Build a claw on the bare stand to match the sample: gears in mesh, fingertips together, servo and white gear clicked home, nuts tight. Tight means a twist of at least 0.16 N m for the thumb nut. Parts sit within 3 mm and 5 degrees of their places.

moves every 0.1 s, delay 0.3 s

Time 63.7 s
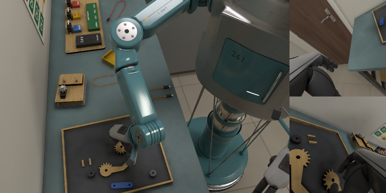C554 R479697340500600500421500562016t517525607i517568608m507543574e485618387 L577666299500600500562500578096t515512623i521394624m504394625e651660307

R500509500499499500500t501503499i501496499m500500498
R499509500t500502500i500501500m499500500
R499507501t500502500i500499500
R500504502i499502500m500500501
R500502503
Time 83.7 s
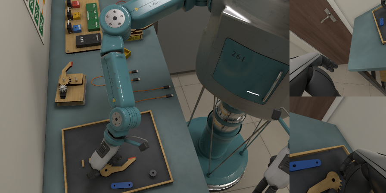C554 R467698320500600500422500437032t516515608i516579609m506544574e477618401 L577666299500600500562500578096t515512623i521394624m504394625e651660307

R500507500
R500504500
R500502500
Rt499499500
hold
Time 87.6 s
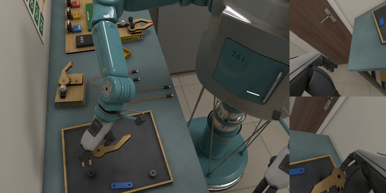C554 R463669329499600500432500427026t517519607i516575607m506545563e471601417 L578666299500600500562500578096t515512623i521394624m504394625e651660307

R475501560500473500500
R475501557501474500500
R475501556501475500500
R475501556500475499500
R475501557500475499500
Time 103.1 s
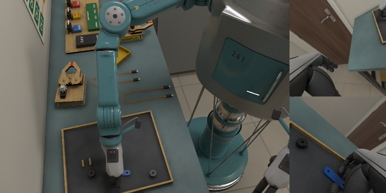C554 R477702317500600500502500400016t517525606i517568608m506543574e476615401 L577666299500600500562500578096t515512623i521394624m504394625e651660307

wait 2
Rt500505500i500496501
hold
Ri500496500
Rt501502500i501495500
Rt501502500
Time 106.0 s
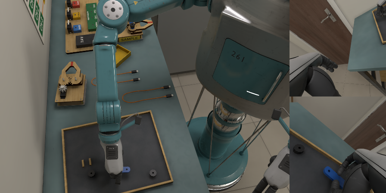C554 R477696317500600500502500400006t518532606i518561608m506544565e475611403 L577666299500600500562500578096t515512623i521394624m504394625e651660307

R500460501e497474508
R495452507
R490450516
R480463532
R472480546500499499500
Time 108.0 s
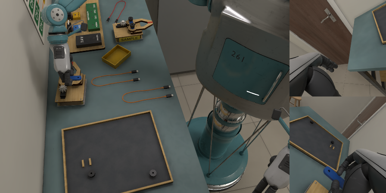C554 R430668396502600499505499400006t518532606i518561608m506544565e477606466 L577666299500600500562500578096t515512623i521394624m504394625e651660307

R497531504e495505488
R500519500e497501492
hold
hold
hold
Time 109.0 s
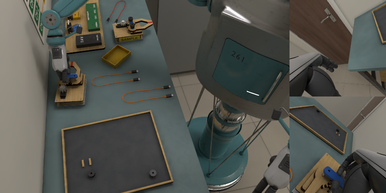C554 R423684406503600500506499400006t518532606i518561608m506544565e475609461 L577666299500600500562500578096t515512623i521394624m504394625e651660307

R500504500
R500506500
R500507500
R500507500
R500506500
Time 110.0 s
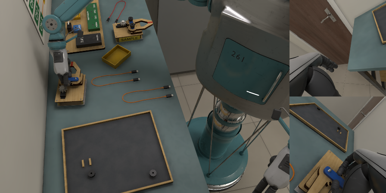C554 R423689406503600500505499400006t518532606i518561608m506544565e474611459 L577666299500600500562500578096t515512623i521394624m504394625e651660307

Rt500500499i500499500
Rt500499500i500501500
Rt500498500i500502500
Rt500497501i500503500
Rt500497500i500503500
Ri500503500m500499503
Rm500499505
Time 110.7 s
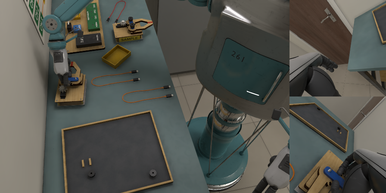C554 R423689406503600500505499400008t518530606i518563608m506544565e474611459 L577666299500600500562500578096t515512623i521394624m504394625e651660307

Ri499501500m500500506
Rm500500505
R500499500t500499500m500500504
R500497500
R500491500
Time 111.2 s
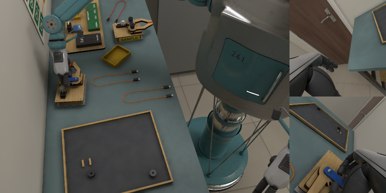C554 R423689406503600500505499400012t518528606i518566608m506544571e474611459 L577666299500600500562500578096t515512623i521394624m504394625e651660307

R500485500m500500501
R500482500
R500480500
R500484500
hold
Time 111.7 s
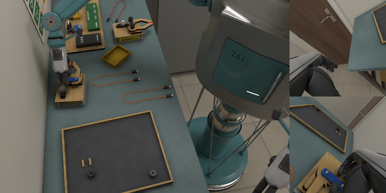C554 R423684406503600499505499400013t518527606i517566608m506543574e475609461 L577666299500600500562500578096t515512623i521394624m504394625e651660307

hold
hold
hold
Rt500498504i500504506m500500504
Rt500488514i499515515m499505522
Rt500476518i501530516m498527543
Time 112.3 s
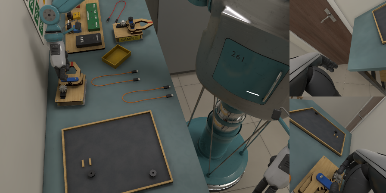C554 R423679406503600500505499400013t518527606i517566608m506543574e475608463 L577666299500600500562500578096t515512623i521394624m504394625e651660307

Rt499468511i503532508m499552543
Rt500474503i506521501m500551526
Rt498486499i506508499m502536507
Rt498494499i504502500m502517500
hold
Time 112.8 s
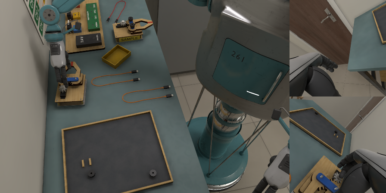C554 R423679406503600500505499400088t517494624i520604625m505589625e475608463 L577666299500600500562500578096t515512623i521394624m504394625e651660307

R500499500t499504501i501498501m501500500
R501492500t499510501i500494501m500493500
R502483499t500512501i500489501m500489500
R508475491500502500500t500512500i500489500m500489500
R516472481500504500500t500511500i500491500m500489500
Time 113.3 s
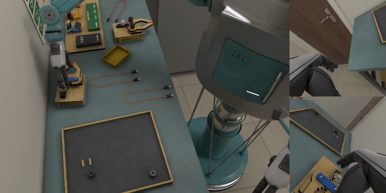C554 R424678406503600500505499400094t515493624i524601626m507603626e475608463 L577666299500600500562500578096t515512623i521394624m504394625e651660307

R528479469500507501500t500511500i500491500m500488500
R538490459500509501500t500512500i500490500m500488500
R544497452499510500500t500511500i500491500m500488500
R546500451499511500500t500510500i500490500m500488500
R546500450500512500500t500507500i500490500m500494500
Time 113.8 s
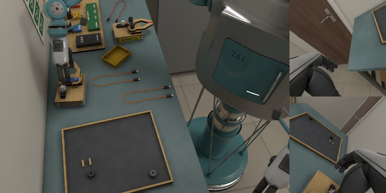C554 R434668394502600500496500400057t515512625i524584626m506584626e479606469 L577666299500600500562500578096t515512623i521394624m504394625e651660307

R546499450500512500500t500502500i500494500m500495500e489493479
R546500450499511500500i500497499m500498499e487491471
R546500450499511500500t500504499i500496499m500495499e486492463
R546500450500512500500t500500499i500499500m500499500e485492453
R546500450500512500500t500501500 Le500500499
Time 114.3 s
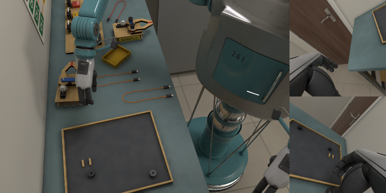C554 R458668368501600499477500403036t515521625i524572626m506572625e475603461 L577665299500600500562500578096t515512623i521394624m504394625e651660307

R545500450500512500500e491496440
R546499450499512500500e497500433
R546501451500512500500
R545500450500512500500
R544507452500511500500e517506429
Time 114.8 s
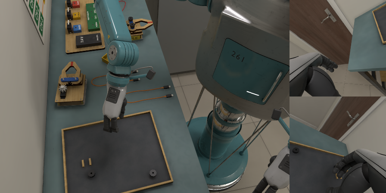C554 R482668342501600500457500410033t515523624i524571626m506571625e469601431 L578666299500600500562500578096t515512623i521394624m504394625e651660307

R542517455500510501500e523511433
R532532466500508501500e523520448
R519543480499505500500e517527469
R507545492e510527486
R501539499e506523494
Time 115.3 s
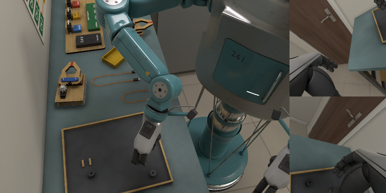C554 R504675318500600501441501419033t515523624i524571626m506571625e478606397 L578666299500600500562500578096t515512623i521394624m504394625e651660307

R500525500
R500511501
hold
hold
R499500500
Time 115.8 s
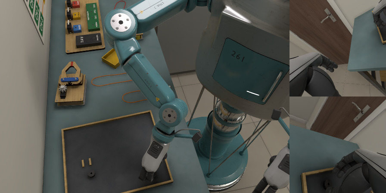C554 R506691316500600500440500420033t515523624i524571626m506571625e481615392 L577666299500600500562500578096t515512623i521394624m504394625e651660307

R499501500
R499506500
R499510500
R499510500
R500508500
R500507500
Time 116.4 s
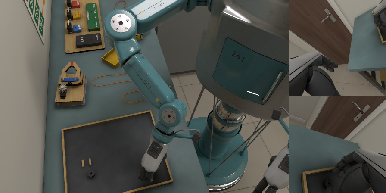C554 R505692316500600500440500420033t515523624i524571626m506571625e482617392 L577666299500600500562500578096t515512623i521394624m504394625e651660307

R500507500
R500507500
R500506500
hold
hold
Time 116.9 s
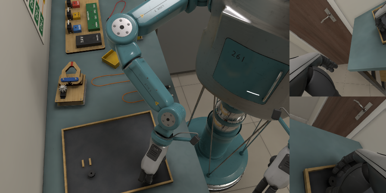C554 R505696316500600500440500420033t515523624i524571626m506571625e482619392 L577666299500600500562500578096t515512623i521394624m504394625e651660307

hold
Rt500504500i500495500m500496500
Rt500505500i500494500m500495500
Rt500505500i500494500m500495500
Rt500505500i500493500m500495500
Rt500504500i500494500m500495500
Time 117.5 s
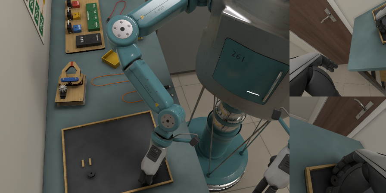C554 R505698316500600500440500420029t515525624i524568626m506569625e482620392 L577666299500600500562500578096t515512623i521394624m504394625e651660307

Rt500504500i500493500m500495500
Rt500499500i500499499m500495500
Rm500494500
Rt500506499i499495499m500499499
Rt501512497i499493499m500499498
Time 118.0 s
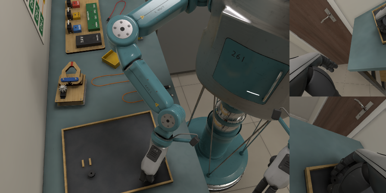C554 R505698316500600500440500420017t515529625i524561627m506561626e482620392 L577666299500600500562500578096t515512623i521394624m504394625e651660307

Rt500511498
hold
R500500500t501509498m500497499
R500498500t502509498
R500495500i499493498
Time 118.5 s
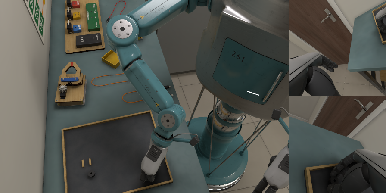C554 R505698316500600500440500420016t514530625i524560626m507561625e482620392 L577666299500600500562500578096t515512623i521394624m504394625e651660307

R500493500t502510498
R500491500
R500490500t502510497
R500490500m499496499
R500490500t503511497
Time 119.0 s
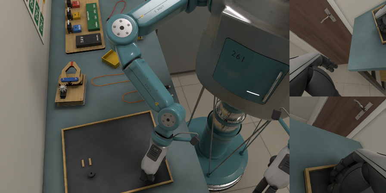C554 R505695316500600500440500420016t514530625i525560626m507561625e482618393 L577666299500600500562500578096t515512623i521394624m504394625e651660307

R500490500i498492497e499491499
R500494500
R500498500
hold
hold
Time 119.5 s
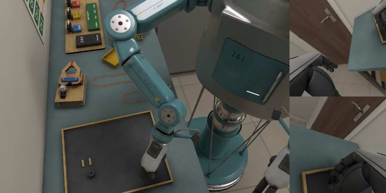C554 R505690316500600500440500420015t515530625i524559626m506560625e481615393 L577666299500600500562500578096t515512623i521394624m504394625e651660307

R500489500t502512497
R500477500
R499464501
R495457505500499500500e493473509
R482459518500497500500
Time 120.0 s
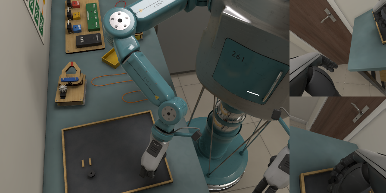C554 R505686316500600500440500420015t515530625i524560626m506560625e480612393 L577666299500600500562500578096t515512623i521394624m504394625e651660307

R468467532501495500500
R457481543501494500500
R453493548500493500500e482493568
R452500549500493500500e488498570
R452501549501493500500e495499568
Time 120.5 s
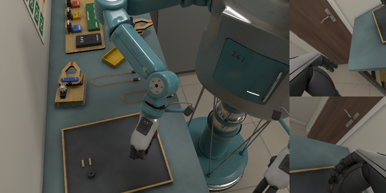C554 R493668328500600500445500417015t515530625i524559626m506560625e472602411 L577666299500600500562500578096t515512623i521394624m504394625e651660307

R452501550501493500500e502502565
R451500549500493500500e507502563 Le500500500
R451500550500493500500
R451501549501493500500
R451499549501493500500
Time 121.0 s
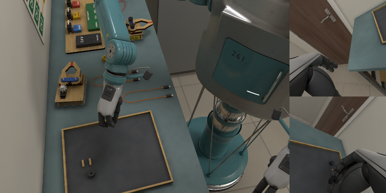C554 R468668354499600500456499410015t515530625i524559626m506560625e470601447 L578665299500600500562500578096t515512623i521394624m504394625e651659307

R451500549500492500500
R451500549500492500500
R451501549501493500500
R452500549501493500500
R453501548501492501500t501512497i498491497
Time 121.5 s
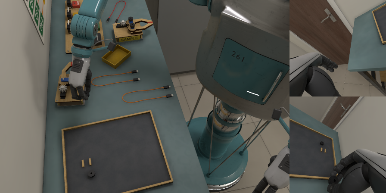C554 R443668380500600499468500405015t515530625i524559626m506560625e478605468 L578665299500600500562500578096t515512623i521394624m504394625e651660307

R458507543500493501500
R465516535500494500500
R479525521
R492528508
R499519501501500501500
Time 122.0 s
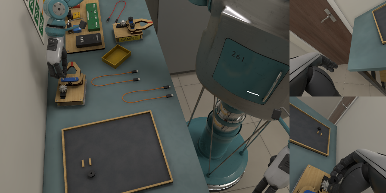C554 R420671403501600500479500402015t515530625i524559626m506560625e478606468 L577666299500600500562500578096t515512623i521394624m504394625e651660307

R500507500e498498498
hold
hold
hold
R501502500
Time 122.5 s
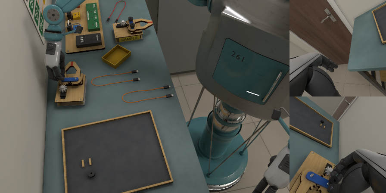C554 R418678405500600500480500402015t515530625i524559626m506560626e476607465 L577666299500600500562500578096t515512623i521394624m504394625e651660307

R501504500
R501504500
R500504500499499500500
R500504500
R500504500500500500500
